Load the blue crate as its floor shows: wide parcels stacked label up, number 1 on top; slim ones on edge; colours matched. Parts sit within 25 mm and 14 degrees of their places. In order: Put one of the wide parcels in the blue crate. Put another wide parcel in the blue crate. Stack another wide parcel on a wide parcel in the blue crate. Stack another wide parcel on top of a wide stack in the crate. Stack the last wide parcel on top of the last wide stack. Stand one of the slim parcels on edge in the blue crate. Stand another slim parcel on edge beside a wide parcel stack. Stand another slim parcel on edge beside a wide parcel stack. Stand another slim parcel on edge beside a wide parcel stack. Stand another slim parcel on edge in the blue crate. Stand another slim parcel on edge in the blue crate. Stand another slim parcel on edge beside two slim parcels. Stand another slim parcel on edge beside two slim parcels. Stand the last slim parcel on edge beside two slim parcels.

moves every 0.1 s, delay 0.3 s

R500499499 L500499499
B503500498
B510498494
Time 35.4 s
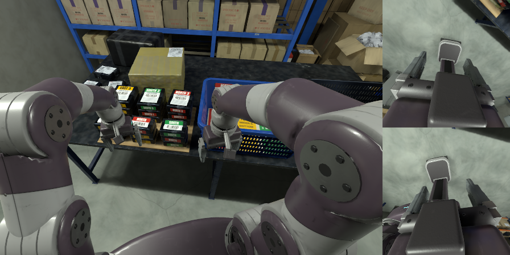C549 R521624330500600501597500524094e538533272 L438640350500600500597500524094e443545291 E486549

B519497488
B529495482
B538493476
B547492471
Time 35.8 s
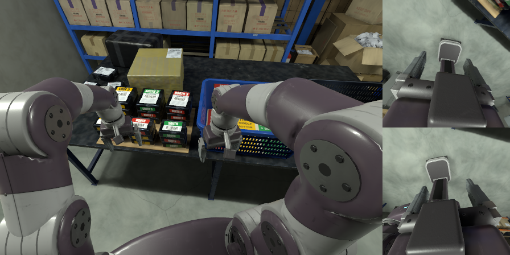C548 R521623331500600501597500524094e538533274 L438639351500600500597500524094e443545293 E486549

B553491467
B558489463
B562488461
B565488459
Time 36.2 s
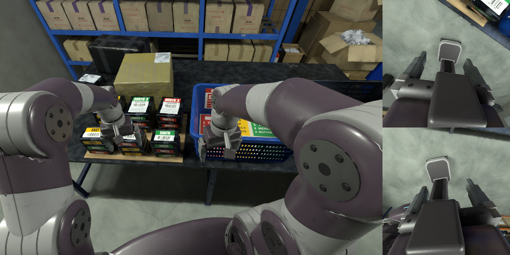C549 R521623330500600501597500524094e538533272 L438640350500600500597500524094e443545292 E486549

B565488459
B564487459
B562488461
B558489464
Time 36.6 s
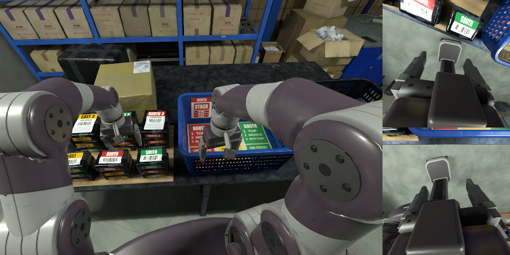C549 R521623330500600501597500524094e539533271 L439640350500600499597500524094e443545291 E486549

B553491467
B546492471
B539493475
B530495481
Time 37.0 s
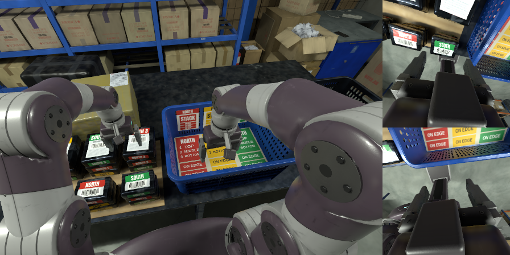C549 R521624329500600500597500524094e539533270 L439640349500600499597500524094e443545290 E486549

B520497487
B510498494
hold
hold
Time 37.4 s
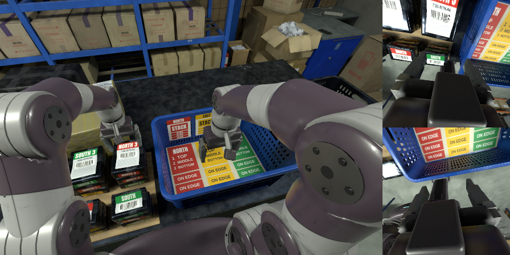C549 R521624329500600500597500524094e539533269 L439640349500600499597500524094e443544289 E486549

hold
hold
hold
hold
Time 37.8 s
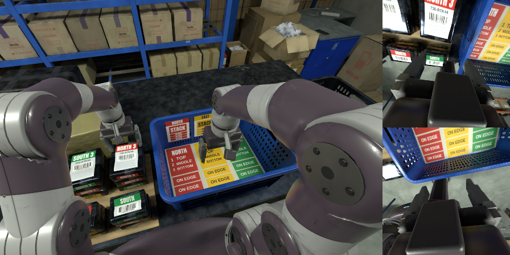C549 R521623330500600501597500524094e538533272 L438639350500600500597500524094e443545292 E486549

hold
hold
E503501
E519509
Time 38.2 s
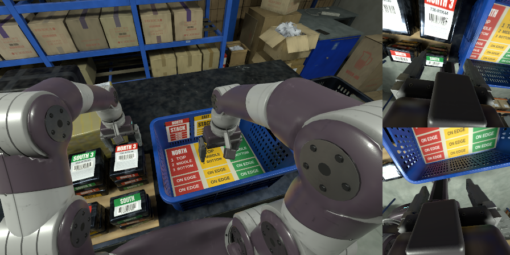C549 R521624330500600500597500524094e538533271 L438640350500600499597500524094e443545291 E486549

E541520
E556527
E551524
hold
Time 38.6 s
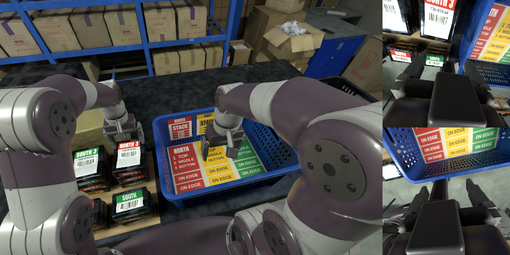C550 R527623329500600501599500517094e541533270 L446639354500600500598500518094e447544295 E490550

hold
hold
hold
hold
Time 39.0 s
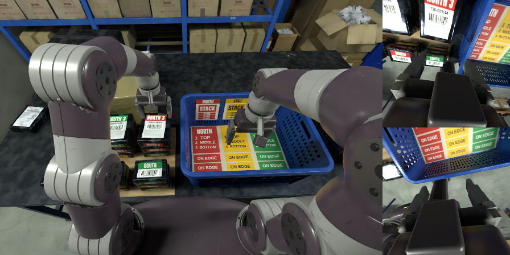C555 R543621324500600501600500500094e547531263 L468638363500600500600500501094e459543304 E500555

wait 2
R490505508501500499492 L494502502501500500492
R480511517503500498481 L489506506503500500481
R471516526504500498500 L484509510504501501500
R466519530505500497489 L481510511505501501489
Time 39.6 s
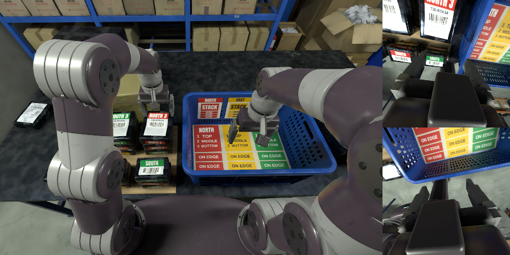C555 R542622325500600501600500499086e547531265 L468638363500600500600500500094e458543305 E500555

R464520532505500497500 L480510511505501501500
R464520532505500498488 L480510510505501501488
R464520531506500498500 L480510510505501501500
R464520531506500498489 L481510510506501501489
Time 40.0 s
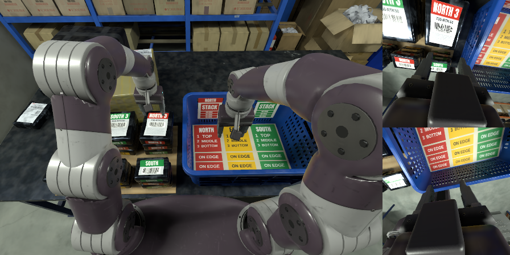C555 R529630337505600507600495499064e542533279 L461643368499600506600501499064e456544307 E500555

R464520532506500498500 L481510510506501501500
R464520533506500498489 L481510510505500501489
R464520532506500498500 L481510511505500501500
R464520532506500497488 L481510511505501501488
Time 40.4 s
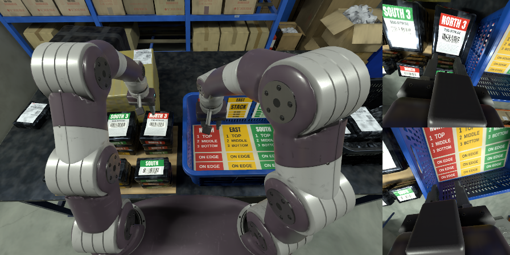C555 R514639351509599513600491498041e532540294 L452647373498599514600502497041e453546310 E500555

R465520532506500497500 L481509511505501501500
R465521532506499498491 L481511510505501501491
R467525530505499498500 L483516509505501501500
R470529528505500498500 L484522509505500501500
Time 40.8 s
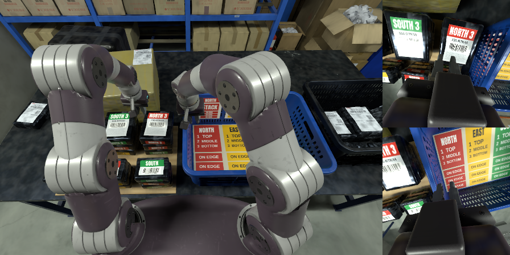C555 R499648365514597520599486497018e520551306 L444652378498598521600503497018e449549313 E500555

R474535524505500499500 L486529508504500501500
R479538519504500499492 L489533506504501501492
R486533513 L493530503
R492524507502500500500 L497522502502500501500
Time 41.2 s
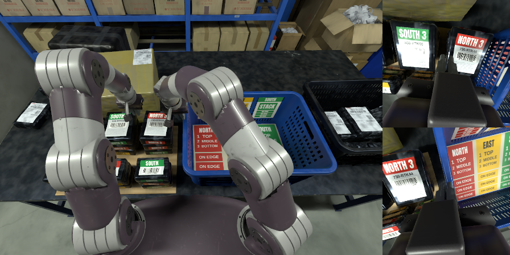C555 R486660377517595526599483496008e509567315 L437662382497596527600504496008e445555318 E500555

R498512503 L500511500
R501503500
R501499499 L501499498
hold
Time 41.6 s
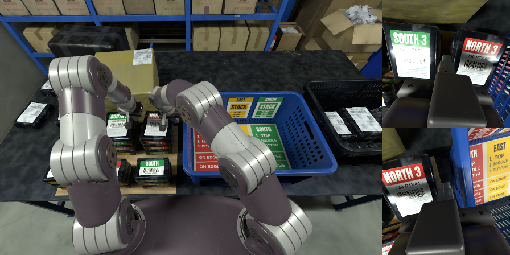C555 R481671381518594528598482495000e505577319 L435672383496596529600505496000e443562323 E500555

hold
hold
L502498499
R502498498
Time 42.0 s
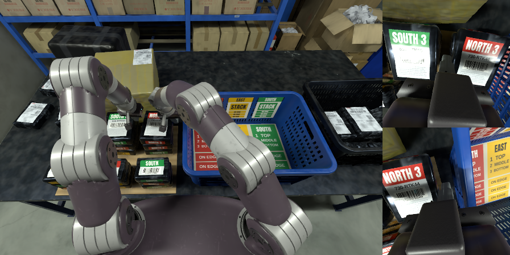C555 R481671381518594528598483495000e505577319 L434672384496595530600505496000e443562323 E500555

L502498498
hold
hold
hold
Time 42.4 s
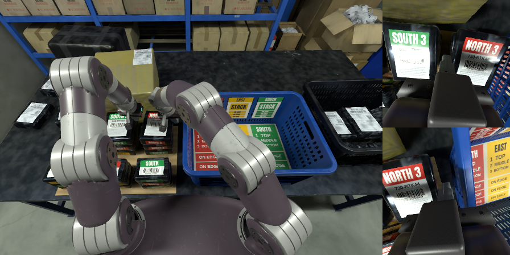C555 R481671381518594528598483496000e505577319 L435672383496595530600505496000e443561323 E500555

R499509498501499500500 L501508499
R497519497 L502517499500499500500
R497524498 L502523499
R498523499 L502523499
R498517499 L503518499
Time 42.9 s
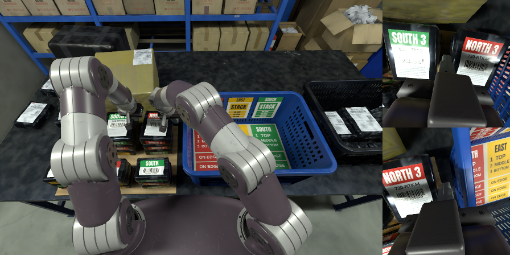C555 R481674381518594529598483496000e503579320 L435675383496595530600505496000e443564325 E500555

R498511498 L504511498
R497505498 L505504498
R496501499 L506500499
hold
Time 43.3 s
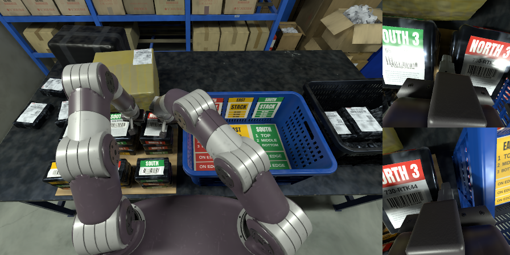C555 R479683380518594529598482496000e502585321 L436684383496596529600505497000e443569328 E500555

L503499499
hold
hold
R499485495 L505485494
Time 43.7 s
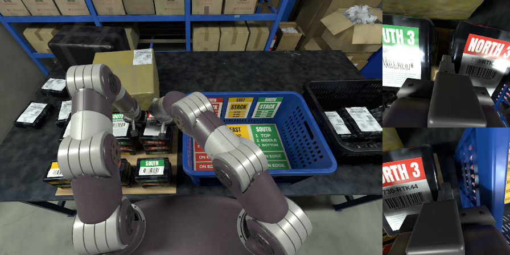C555 R478684380518594529598482496000e501586321 L437684383496595530600505496000e444570329 E500555

R501469490 L508469489
R507455490 L513455489
R512448492 L519448491
R516445497500499501500 L524447495
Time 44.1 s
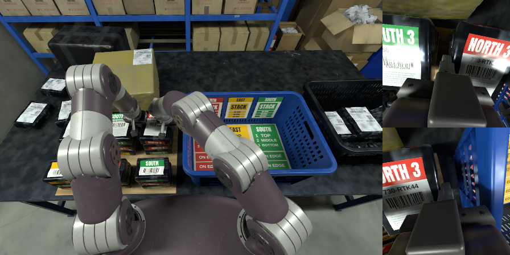C555 R478680379518594529598482496000e502581318 L438681381496595529600505496000e445565324 E500555

R520448500 L528450498
R527455502 L536457501500499499500
R536464502500499500500 L544465501
R544478503500498501500 L552479501500499499500
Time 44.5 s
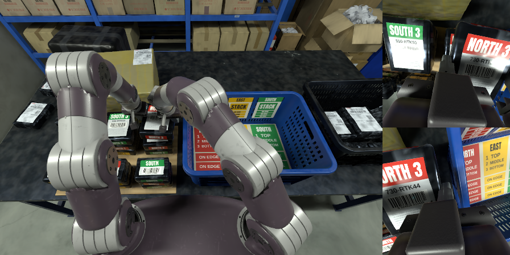C555 R484660377518594529598482497000e509565314 L444660380495595530600506497000e450551315 E500555

R549490502500498501500 L558491501
R552496502500498501500e527484501 L561497501e516503501
R552497503e515491501 L560497501500499498500e528505503
R552497502501498500500e527489500 L560497501e516504503
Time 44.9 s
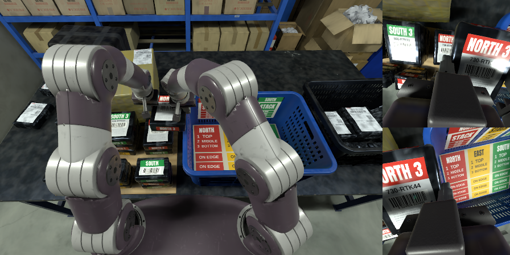C555 R502649378518594529598482498000e521555311 L461649380494596529600507499000e460548311 E500555

R551499502501497501500e516494499 L559499501e529510505
R545510501e523501505 L554510501501500499500
R538524501e518510512 L547524501
R529537501500498500500e513518519 L538537501501500498500
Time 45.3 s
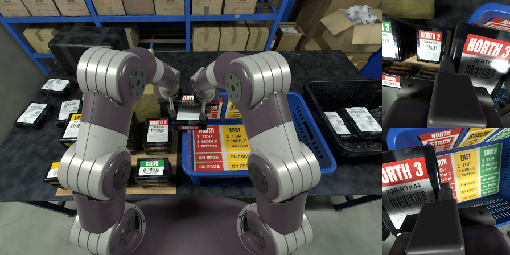C555 R525649380517594530598482500000e532551311 L484650380494596528600506501000e471552312 E500555

R522544501e510523524 L531544502
R518548501 L526548502501500497500
R515548501 L524548502
R512550501 L521549502501500498500
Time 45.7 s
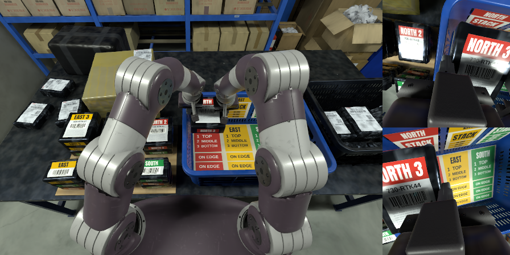C555 R540659381517594530598482501000e537554316 L499659381492596528600508502000e479559316 E500555

R509551503 L519550504
R506551504 L516550507
R504549505501498501500 L514548508
R502539504 L511538506
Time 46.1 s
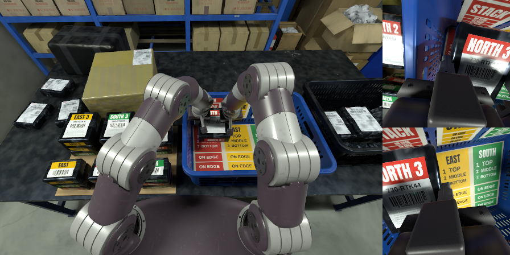C555 R549683382517594529598482501000e542573328 L508684382492596528600507503000e489580325 E500555

R500527503 L509526504
R498513500 L507512502
R496503499
hold
